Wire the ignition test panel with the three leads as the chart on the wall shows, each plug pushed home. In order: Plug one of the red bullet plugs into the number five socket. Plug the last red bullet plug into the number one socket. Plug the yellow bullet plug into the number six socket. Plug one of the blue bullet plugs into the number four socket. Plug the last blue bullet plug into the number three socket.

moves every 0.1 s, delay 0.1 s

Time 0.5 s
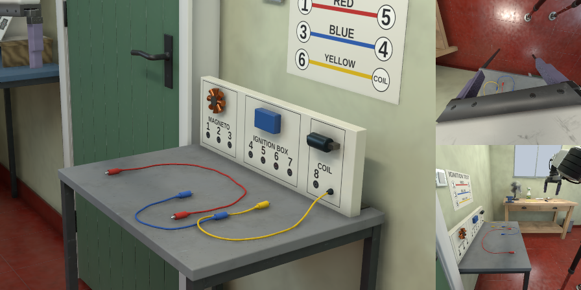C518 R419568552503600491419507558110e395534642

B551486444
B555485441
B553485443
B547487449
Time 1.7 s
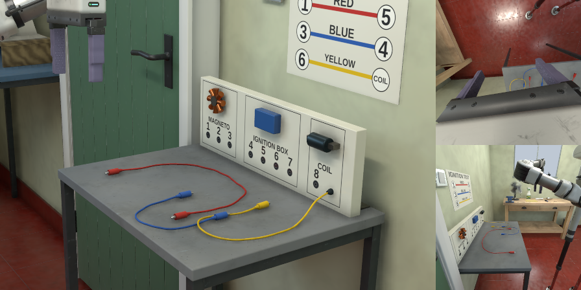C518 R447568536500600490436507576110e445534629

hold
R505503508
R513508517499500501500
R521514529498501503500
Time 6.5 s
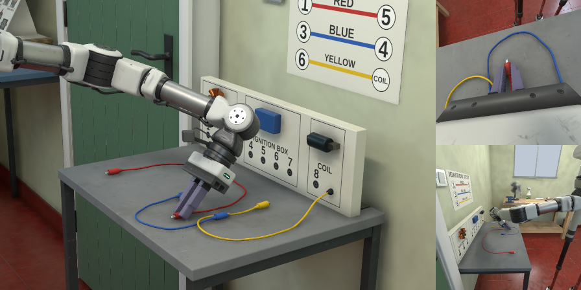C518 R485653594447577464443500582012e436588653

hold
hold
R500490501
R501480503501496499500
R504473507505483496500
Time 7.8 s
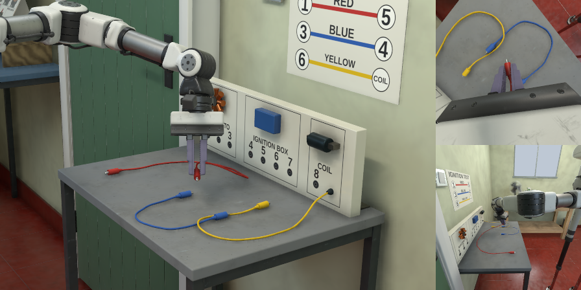C518 R495636614512593466406500467012e412565678

R513499529503456501500
R513501529500455500500
R513502529498455498500
R514504529498456496500
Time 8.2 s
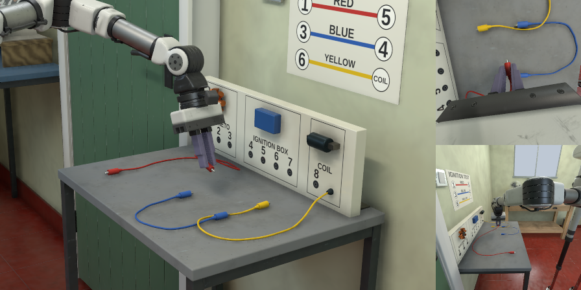C518 R502636627531593480447500415012e407556680

R515505529498456494500e495490501
R515505528498456491500e497497501
R515506528499456489500e501504500
R515507528501457487500e506513499
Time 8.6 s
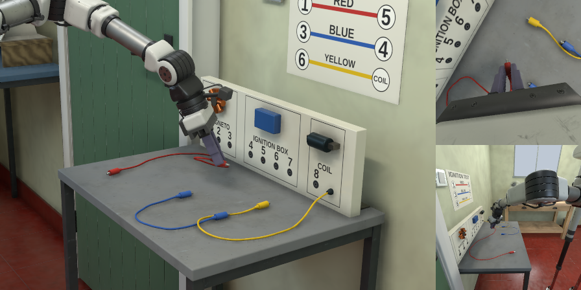C518 R508639639550587505510500400012e406555680

R516507528504459487500
R519510530505464489500
R522513530505471491500
R518512522503484495500
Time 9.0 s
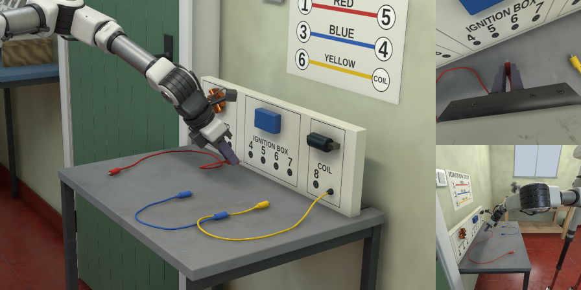C518 R516642650554578533552500415012e413565677

R512509513
R507505507500499500500
hold
R501501500
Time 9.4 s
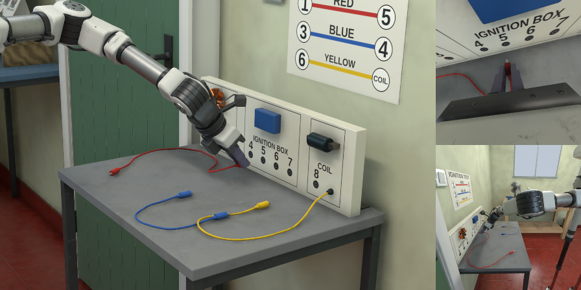C518 R520645654553577536556500417013e415568676

hold
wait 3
R503500502
R506499503
R507499503
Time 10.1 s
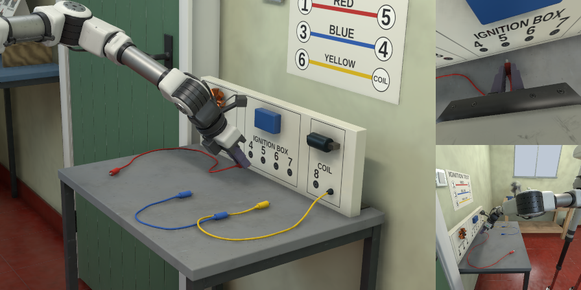C518 R521645654553577536556500417013e416568675

R507498504
R508498504
R508498504
R507499504
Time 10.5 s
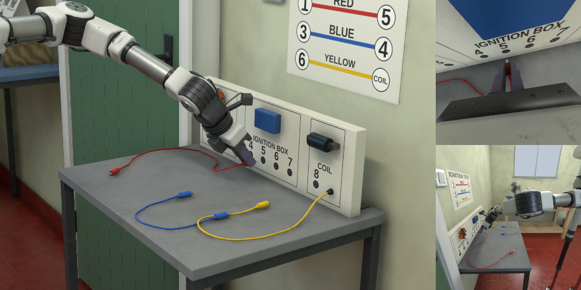C518 R525644656553577536556500417013e418568674

R506500504
R506500504
R505500503
R504500503
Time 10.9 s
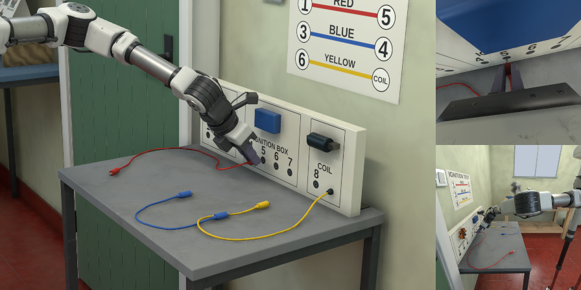C518 R527644657553577536556500417013e419568673

R505500504
R506500504e505499497
R506501505e505499497
R507501505501500499500
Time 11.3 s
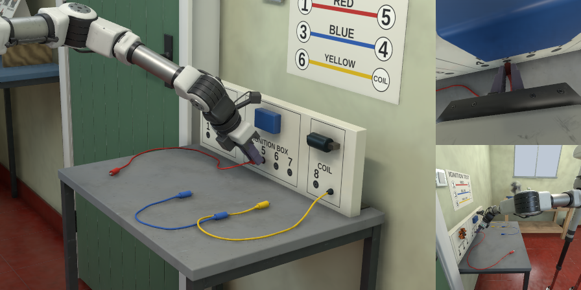C518 R528644658552578536556500417013e420568672

R508501506
hold
hold
R502500502
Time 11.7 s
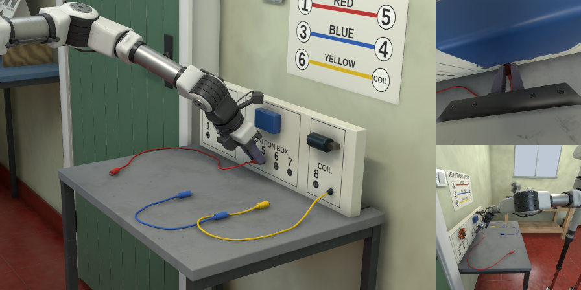C518 R529644659552577536556500417013e421568672

R499500500
R499500499
hold
hold
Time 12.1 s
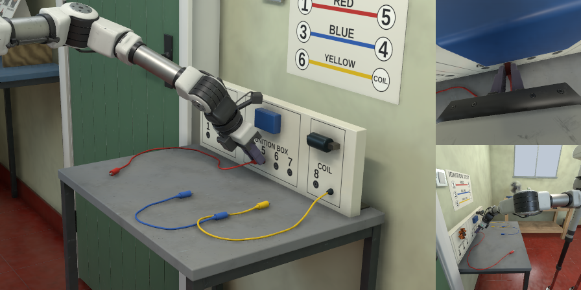C518 R529644659553577536556500417013e420568672

R499500499500500500517
hold
hold
hold
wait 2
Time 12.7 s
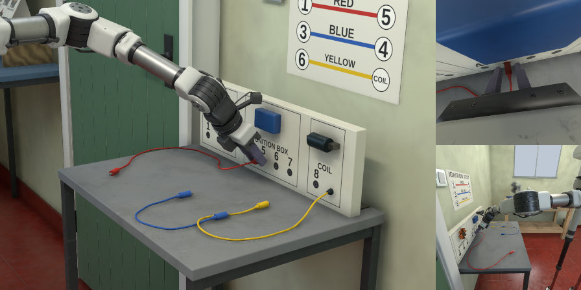C518 R529644659553577536556500417030e420568672

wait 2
R494493498
R486485495499501501500
R473479493498509503500
R464478493496518506500
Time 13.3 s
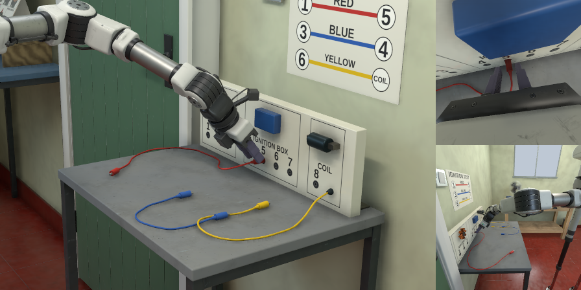C518 R524640657553578534554500416030e414563676

R463482495495526510500e460469518
R466488497495532512507e466464511
R467492499497535513500e472467506
R466494501498537512500e474482506
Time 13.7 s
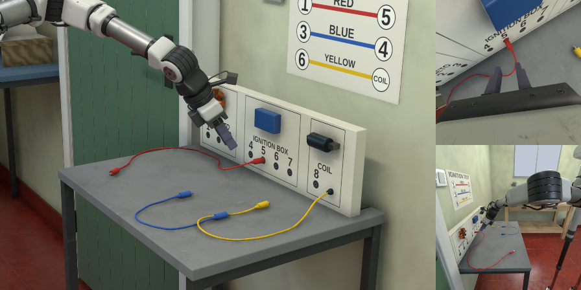C518 R508633656549587509516501401030e399549682

R464494502499539511500e472499509
R462495504501541509500
R459497506501543506500
R459499507500544503500
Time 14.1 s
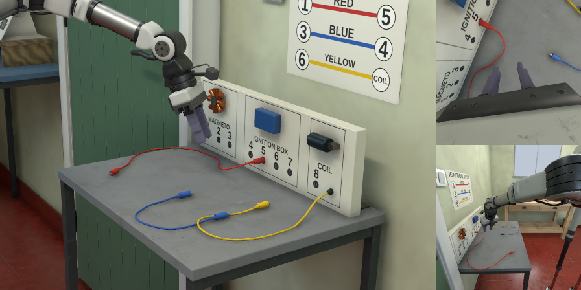C518 R490631658531594483451501413037e386551687

R459500507499544500500
R459502507496544497500
R459504507493544496500
R459505507490543497500
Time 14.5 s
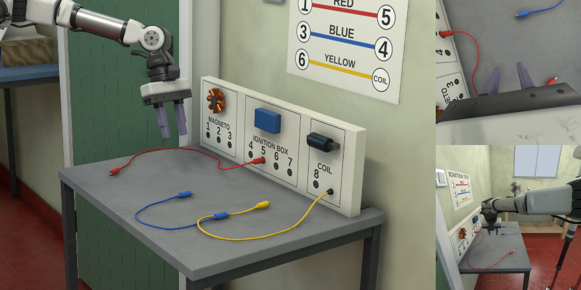C518 R472632661516592463408500461037e373563690

R460507506487542498500
R460510506485542499500
R460514505485538500500e507518499
R461521504487531502500e508512499
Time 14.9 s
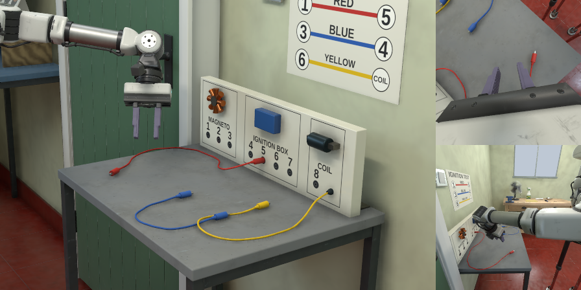C518 R454636664488582444402500520037e372573690

R468523502491521503500
R482520499496510502500
R493514498
R497507499
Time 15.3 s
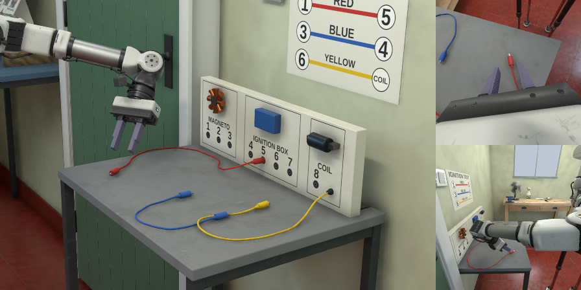C518 R445644665475577441408500539037e372577689

R499503500
R500501500
hold
hold
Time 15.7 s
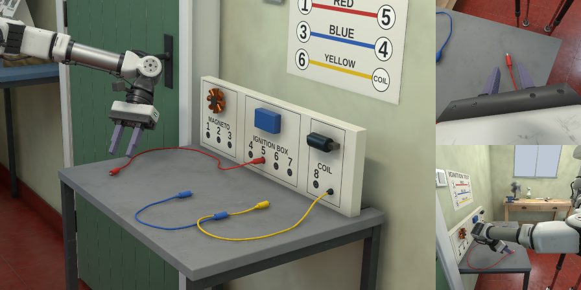C518 R445645664475577441408500539037e372578689

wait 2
R498504497500500500492
R497508494
R496512491
R495514490
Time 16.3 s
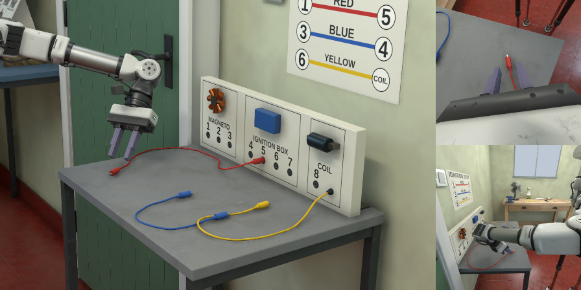C518 R444648662475577441408500539029e371579689

R496513490
R496511491499501499500
R497509493
R499506496500500500500
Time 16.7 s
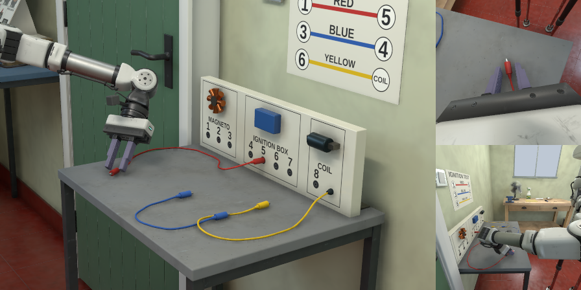C518 R442653658475576441408501540029e370582689

hold
hold
R500501499500500500471
hold
hold
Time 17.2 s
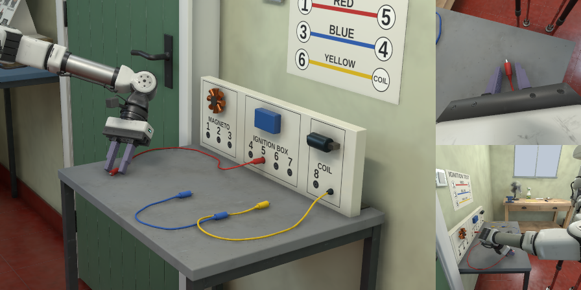C518 R442653658474577441408500540021e370582689

hold
hold
hold
hold
